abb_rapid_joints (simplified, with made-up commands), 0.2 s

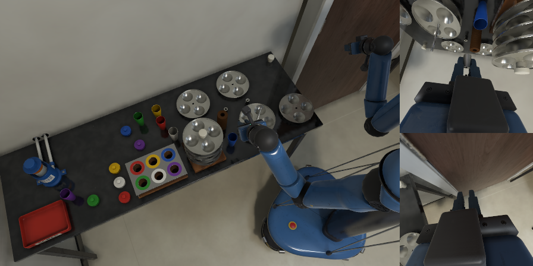R joints 46 -4 143 0 -99 -4, 354 -498 161, 45 -46 -76, -68 -74 5, 14. L joints 2 13 133 26 -110 159, 526 138 212, 53 -39 -75, 60 80 0, 17. Torso joints 678. Base. Camera 333 639 1234, 27 -33 -90, -81 -59 -3
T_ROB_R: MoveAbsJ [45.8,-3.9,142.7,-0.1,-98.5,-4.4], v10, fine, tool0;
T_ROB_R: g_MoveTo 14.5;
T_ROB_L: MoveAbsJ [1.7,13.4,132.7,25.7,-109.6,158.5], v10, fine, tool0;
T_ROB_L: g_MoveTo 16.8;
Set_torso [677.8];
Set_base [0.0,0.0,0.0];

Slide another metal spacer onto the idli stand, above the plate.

T_ROB_R: MoveAbsJ [45.9,-3.9,142.6,0.0,-98.5,-4.4], v10, fine, tool0;
T_ROB_L: MoveAbsJ [-5.6,14.4,131.1,25.1,-108.5,159.4], v300, fine, tool0;
T_ROB_L: g_MoveTo 0.1;
Set_base [0.1,0.2,0.0];
